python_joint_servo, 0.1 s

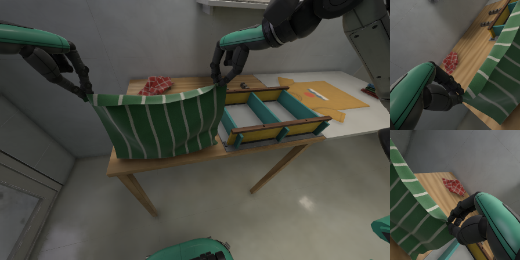R joints 80 63 -35 125 80 -82 26, 492 -174 1041, 14 8 -99, 86 48 17, 0, tips 15 41 122, 23 56 125, 6 56 124, -10 43 56, -22 42 51. L joints 82 58 -38 124 77 -83 27, 497 149 1037, 14 -9 -99, -85 51 -17, 0, tips 15 -39 126, 24 -50 126, 7 -51 126, -10 -43 56, -22 -42 51. Torso joints 158. Base. Head -14 33. Camera 189 -21 1197, 66 -20 -73, -23 -97 6
right.servo_j([1.403, 1.100, -0.610, 2.181, 1.388, -1.432, 0.451])
right.gripper.move(0.000)
right.move_thumb(0.015, 0.041, 0.122)
right.move_index(0.023, 0.056, 0.125)
right.move_middle(0.006, 0.056, 0.124)
right.move_ring(-0.010, 0.043, 0.056)
right.move_little(-0.022, 0.042, 0.051)
left.servo_j([1.431, 1.020, -0.656, 2.168, 1.343, -1.445, 0.470])
left.gripper.move(0.000)
left.move_thumb(0.015, -0.039, 0.126)
left.move_index(0.024, -0.050, 0.126)
left.move_middle(0.007, -0.051, 0.126)
left.move_ring(-0.010, -0.043, 0.056)
left.move_little(-0.022, -0.042, 0.051)
torso.move(0.158)
base.move(0.000, 0.000, 0.000)
head.move(-0.240, 0.580)

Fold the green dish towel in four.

right.servo_j([1.364, 1.054, -0.661, 2.102, 1.313, -1.379, 0.395])
right.move_thumb(0.016, 0.047, 0.120)
right.move_index(0.023, 0.053, 0.123)
right.move_middle(0.006, 0.053, 0.123)
right.move_little(-0.022, 0.041, 0.051)
left.servo_j([1.392, 0.977, -0.706, 2.084, 1.277, -1.392, 0.412])
left.move_thumb(0.016, -0.056, 0.120)
left.move_index(0.022, -0.043, 0.123)
left.move_middle(0.006, -0.045, 0.123)
left.move_ring(-0.010, -0.042, 0.056)
left.move_little(-0.021, -0.042, 0.051)
head.move(-0.238, 0.580)
